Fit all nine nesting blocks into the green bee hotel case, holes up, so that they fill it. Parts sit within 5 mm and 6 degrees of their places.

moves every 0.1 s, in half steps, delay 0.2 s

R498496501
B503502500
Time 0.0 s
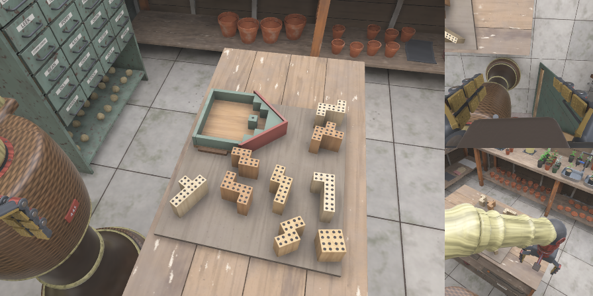C551 R420609281500600500483500402132e354492348

B510509500
R501498504 B519517500
B528524500
B534529500
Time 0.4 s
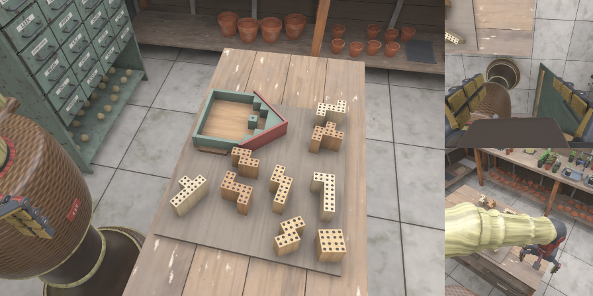C551 R422609282500600501483501402132e356492349

B537532500
B537532500
B534529501
B528524501
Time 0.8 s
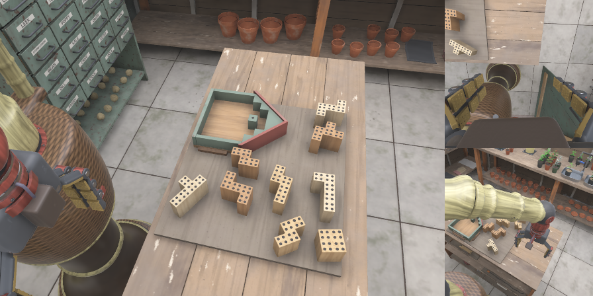C551 R440609293499600500483500402132e371492358

B520517500
hold
hold
hold
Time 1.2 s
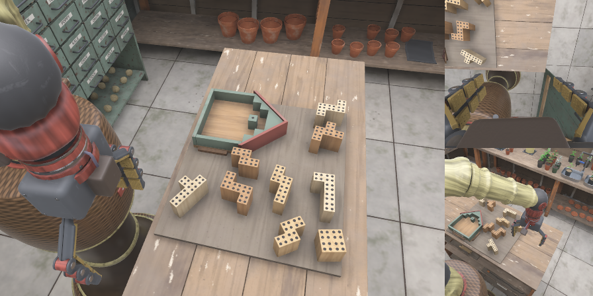C551 R451609301499600500483500402132e384492367

hold
hold
hold
hold
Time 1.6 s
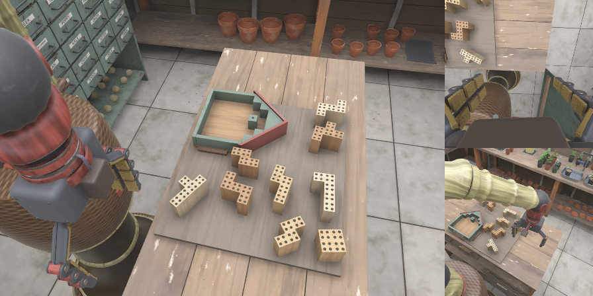C551 R450609300500600501483501402132e385492367

hold
hold
hold
hold
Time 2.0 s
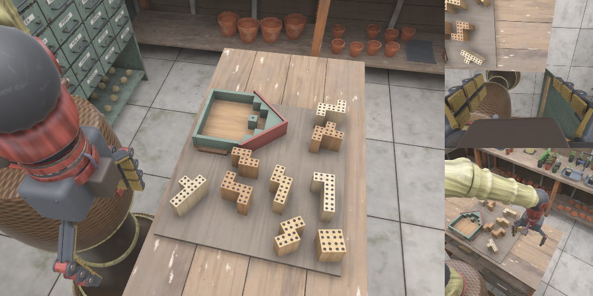C551 R451609300499600500483500402132e385492367

R510506507500498500460
R525520514500494500460
R548540521500490500460
R570556527500486500500
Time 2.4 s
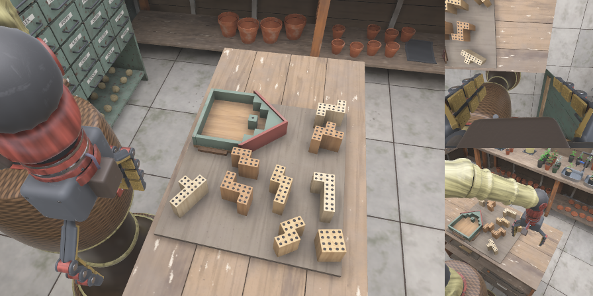C551 R452610301499600501484500401132e386492366

R586568535499482498500
R593574538500482497460
R594576539500480497460
R594574539500480497460
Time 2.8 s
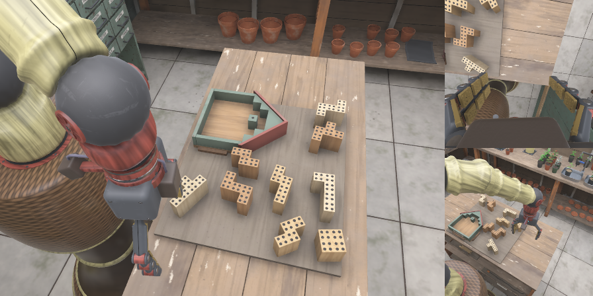C551 R468623306498600500494500400115e397495360

R594574542500480497467
R596576541502480496500
R594576539502480496500
R594576539500480497500
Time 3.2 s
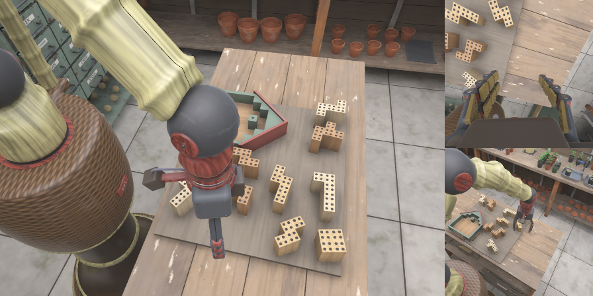C551 R488640314498600500509501400078e415503355

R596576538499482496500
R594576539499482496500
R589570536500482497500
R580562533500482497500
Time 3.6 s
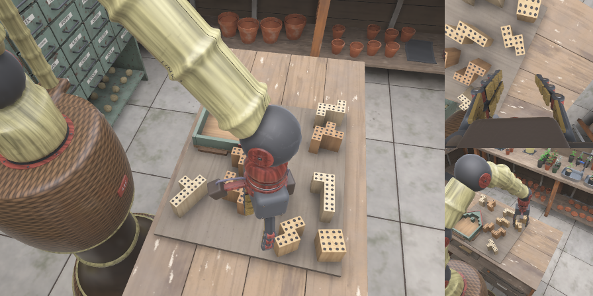C551 R509657322498600501522501402068e434515353

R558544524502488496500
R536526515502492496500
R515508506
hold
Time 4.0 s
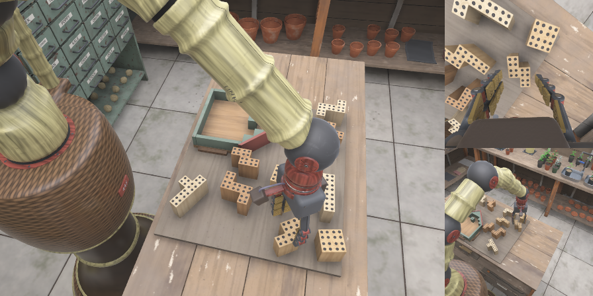C551 R524669328498600501532502405068e449528353

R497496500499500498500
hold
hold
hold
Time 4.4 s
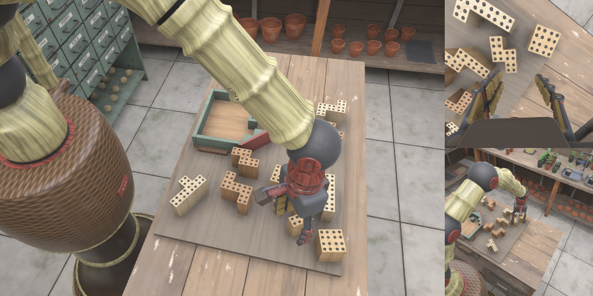C551 R525670329499600501533501406068e450530354

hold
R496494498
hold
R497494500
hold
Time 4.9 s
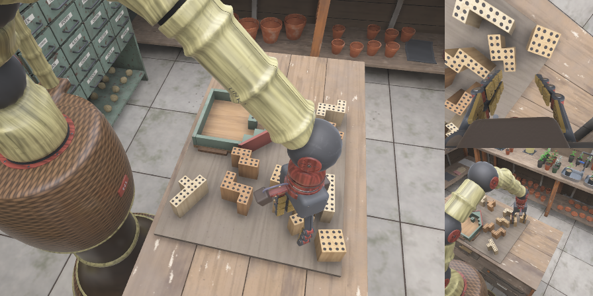C551 R525670329499600501533501406068e450530354

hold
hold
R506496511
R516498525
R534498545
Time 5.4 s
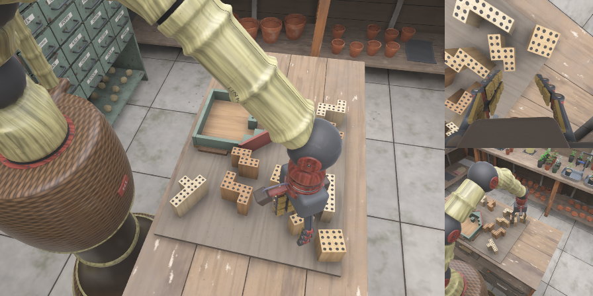C551 R525670329500600501533501406068e450529354

R543500558
R540498553
R525498536
R509496516
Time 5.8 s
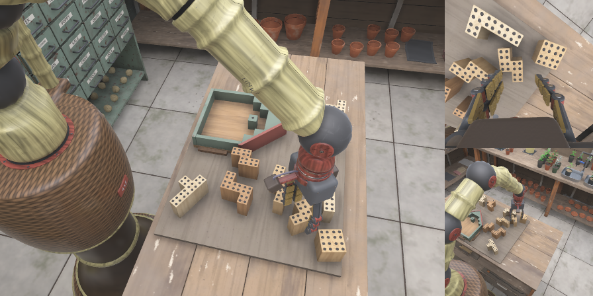C551 R532670337499600501533501406068e454532358

hold
hold
hold
R499510498
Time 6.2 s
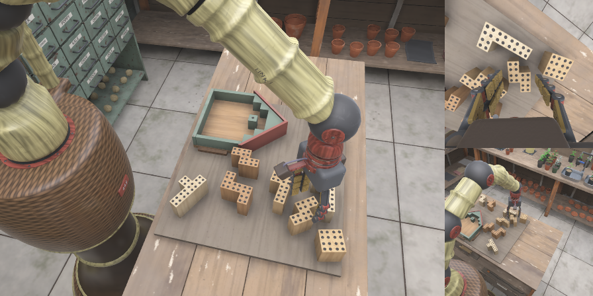C551 R535670342499600500533501406068e456533360

R499520498500502500500
R499528498
R499526498499500498460
R497520500499500498460
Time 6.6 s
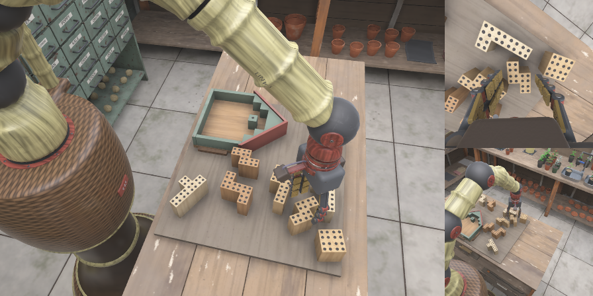C551 R535673342499600501533501406068e457535360

R497508500500500500460
hold
R497496500500500500460
R497496500500500500460
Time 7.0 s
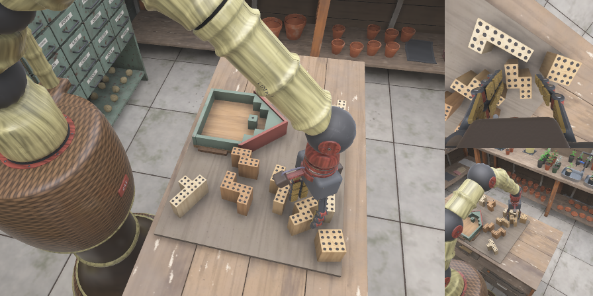C551 R535678342499600500533500405067e458537360

R497496500500500500460
R497496500502500499490
R497496500502500499490
R497496500500500500490
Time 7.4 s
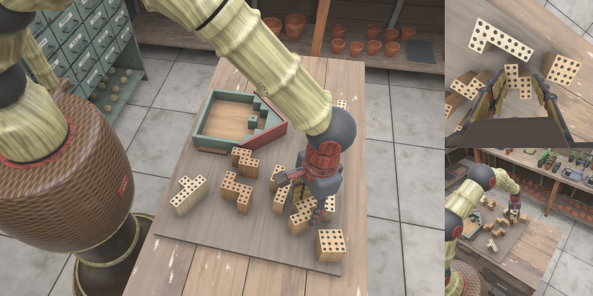C551 R535678342499600500533501406052e458537360

hold
hold
R499482498
R497466500
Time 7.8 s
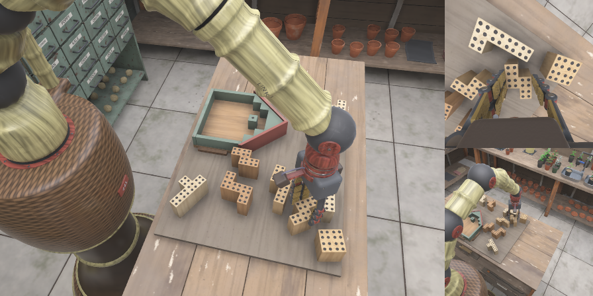C551 R535678342499600500533501406052e458537360

R497436502
R492414509500498500500
R483408528500492500500
R468424554500484500500
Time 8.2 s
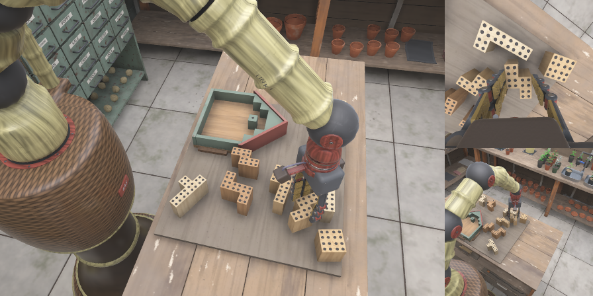C551 R535671342499600501533501406052e456533360

R454452582500476500500
R444474605501470502500
R438494614501468502500
R439500616501468502500
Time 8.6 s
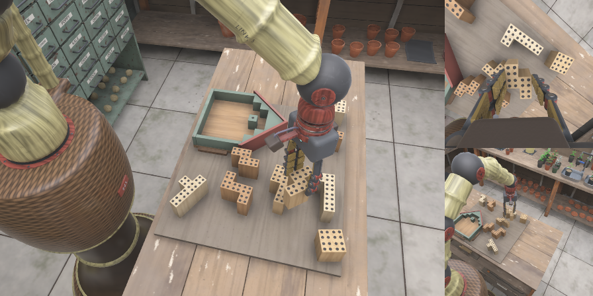C551 R530656352501600500543500410052e446521367

R436504615501468502500
R437504612503468500500
R435504614503466500500
R435504614503466500500
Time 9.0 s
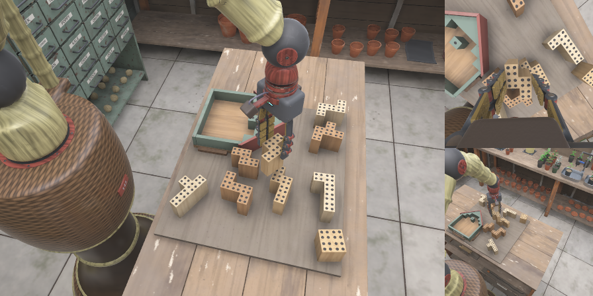C551 R517656377500600500562500422052e439515379

R436504615503468500500
R438506614503468500500
R438504614503468500500
R438504614503468500500
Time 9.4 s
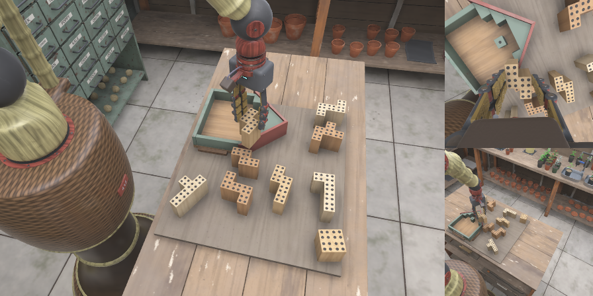C551 R504657401500600500579500439052e431512389

R438504614501466502500
R438504611501468502500
R449502596503474500500
R460504573503480500500
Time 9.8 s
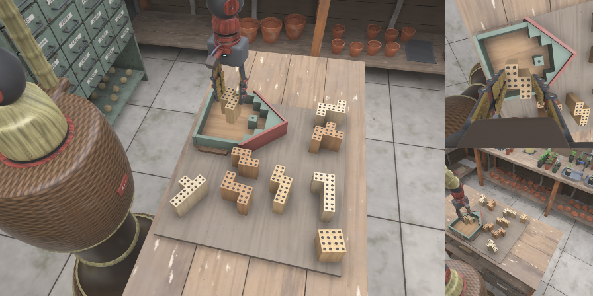C551 R492659425500600500591500459052e426510400

R476504541503486500500
R490504517
R498500504
hold
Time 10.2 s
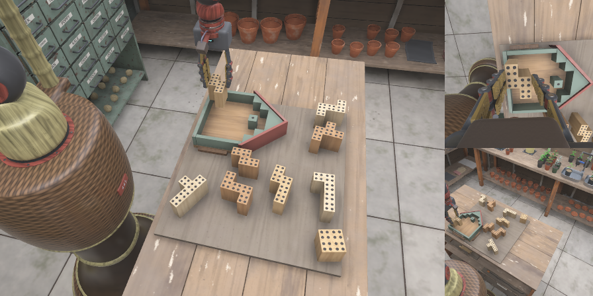C551 R483661441500600500597500474052e423511408

R497498500
hold
hold
hold
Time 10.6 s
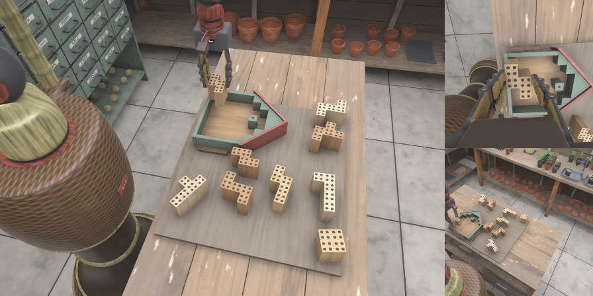C551 R483661442500600501597501475052e423511408

R499500496
R499506496
R499512496
R499512498
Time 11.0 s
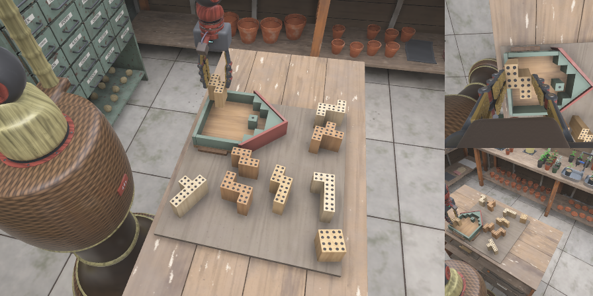C551 R483662442500600501597500475052e423511408

R497514500
R496516498
R496520498
R497522500
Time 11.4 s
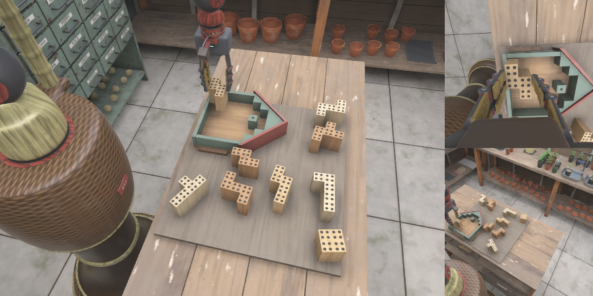C551 R483666442500600501597501475052e425513409

R497524500
R497524500
R496518498
R497510500502500499510
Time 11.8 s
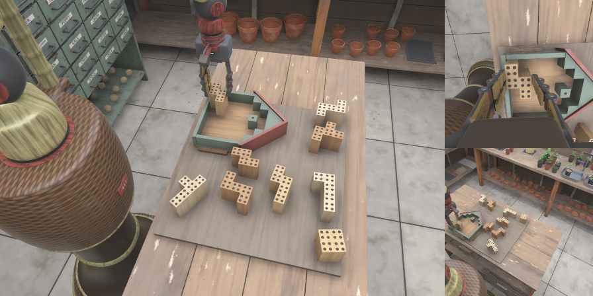C551 R483671442500600501597501475052e428516411

R496504498
R496500498500500500500
hold
hold
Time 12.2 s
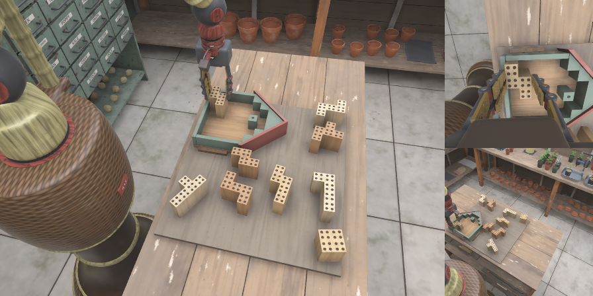C551 R483674442500600501597500475052e430518412

hold
hold
hold
R498482497500500500505
R496466495
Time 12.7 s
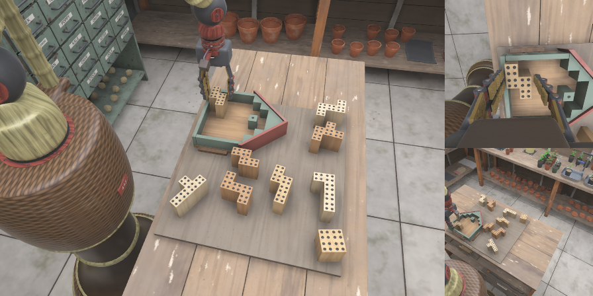C551 R483674442500600501597500475062e430518412

R494454482500502500500
R488454461500506500500
R482470426500514500500
R474488395500520500500
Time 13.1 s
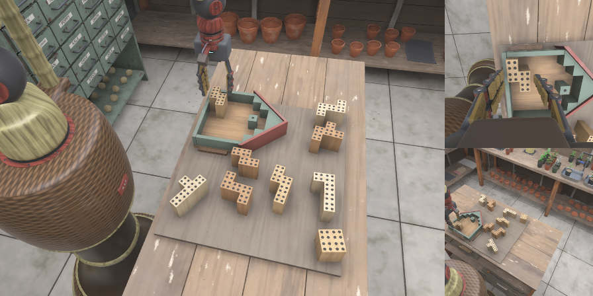C551 R482668440500600501596501474063e427515410

R468502374500522500500
R467506370500524500500
R468506367498524501500
R466506365496524501500
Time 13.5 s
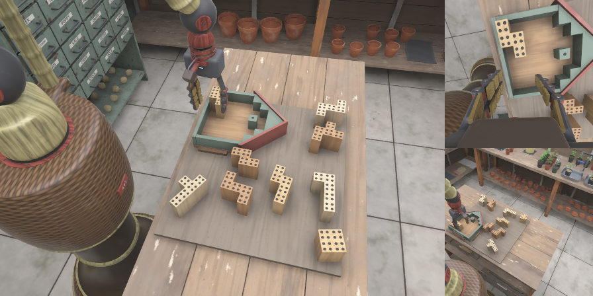C551 R477666418500600502592501461068e422509398

R466506365497524500500
R465508366497524500500
R468508367497524500500
R468506371496524501500
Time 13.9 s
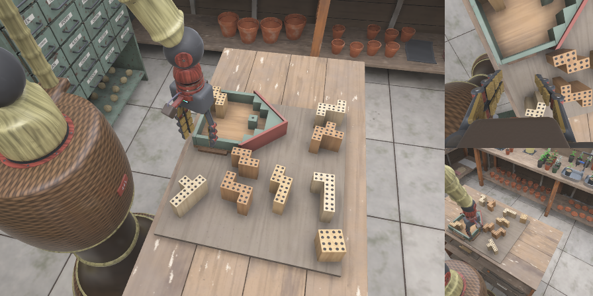C551 R470668390500600502583501445068e418507385

R474504395496520501500
R481504424496514501500
R489504458497508500500
R494502482
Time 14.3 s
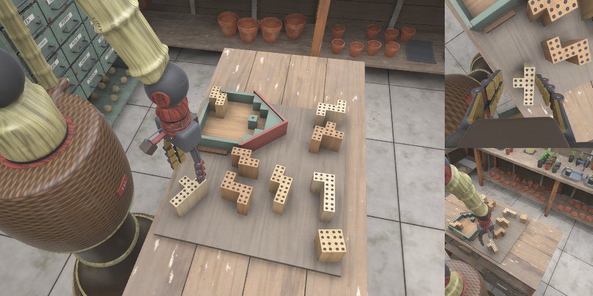C551 R465669366500600502574501433068e416507374

hold
hold
hold
R499498498
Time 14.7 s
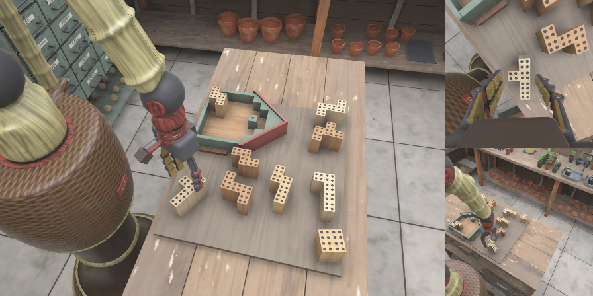C551 R464670363500600501572500431068e416507371

hold
hold
R499508498
R499520498
R497528500
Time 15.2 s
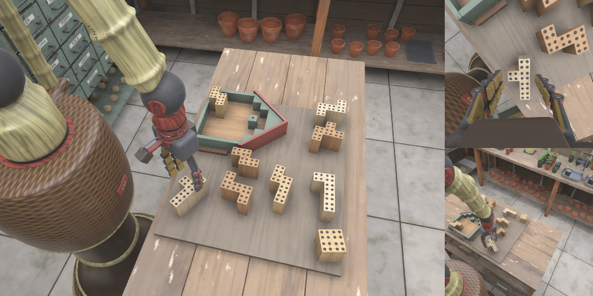C551 R464670363500600500572500431068e416507371

R499526498500500500460
R499518498500500500460
R497508500500500500460
hold
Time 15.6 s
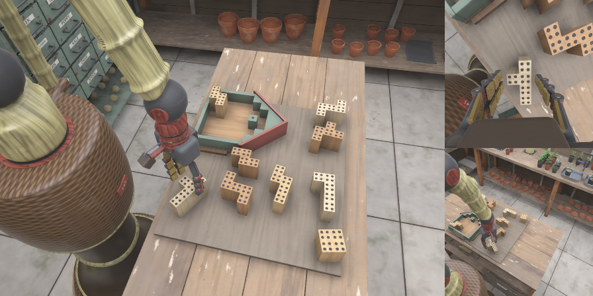C551 R464676363500600500572500431068e421510370

R496498498500500500460
R499496498500500500460
R499496498500500500490
R499496498500500500490
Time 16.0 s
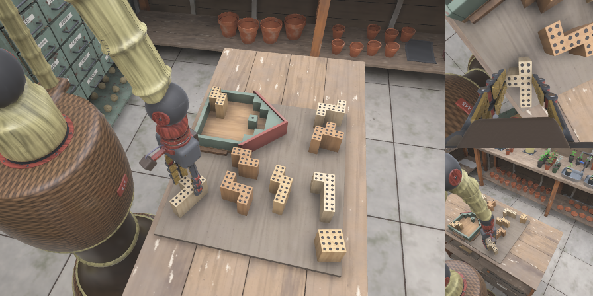C551 R464677363500600500572501431053e422511370

R497498500500500500490
Re512496496
hold
hold
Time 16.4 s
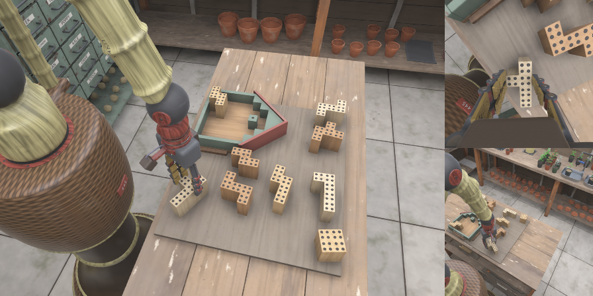C551 R464677363499600500572501431052e423511370

R505482514500510500500
R512462533500522500500
R529432566500542500500
R541414594502562499500
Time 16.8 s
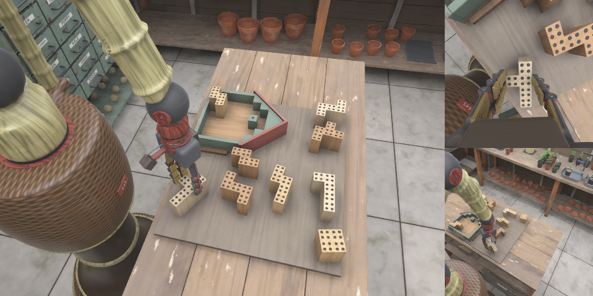C551 R464676364499600500570501429052e423511371

R552414613502574499500
R554434622503578500500
R556464621503578500500
R552490613504576499500
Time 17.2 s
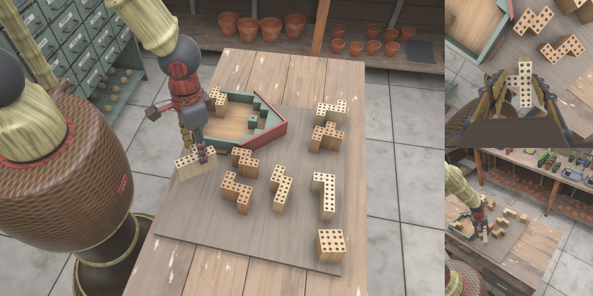C551 R473661381500600499537499407052e414504381

R541504592504562499500
R526508565504544499500
R512508533503524498500
R503508510
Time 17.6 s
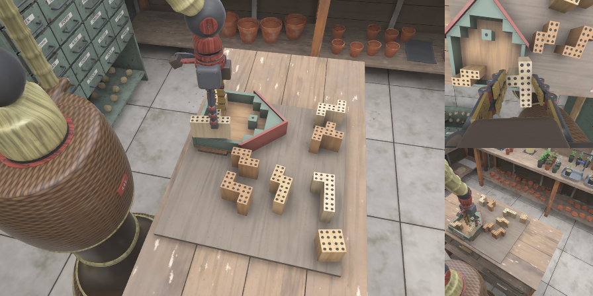C551 R484658405499600499485499401052e419506390

R496510498
R496510498
R499506498
R500502500
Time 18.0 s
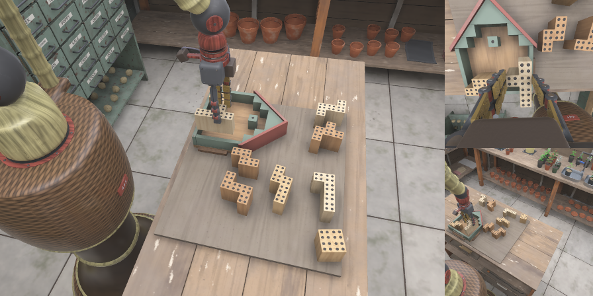C551 R485660409500600500475501403052e422507393

hold
hold
hold
hold
